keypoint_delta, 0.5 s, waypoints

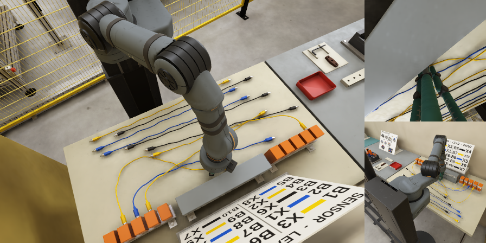R 85 807 196, 1 100 0, -90 1 -44, 25. Base. Camera 1683, -3 89 45, 100 4 0

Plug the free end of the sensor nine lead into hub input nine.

R500502500485500492515500508 B500501500
